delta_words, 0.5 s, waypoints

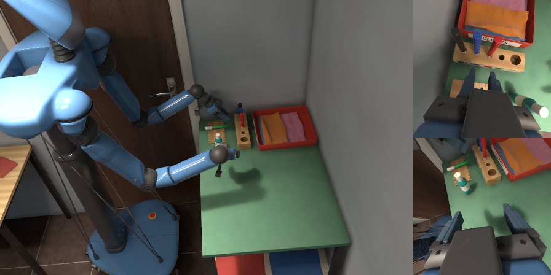R -46 1289 1219, 11 71 70, 99 0 -16, 94. L -41 1325 1522, 59 81 2, 3 0 -100, 32. Base. Camera 2217, -8 69 72, 99 11 0

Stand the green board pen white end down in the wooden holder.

R right 0 L left 22 down 16 away 22 tipnear 1 tipleft 34 B500500500
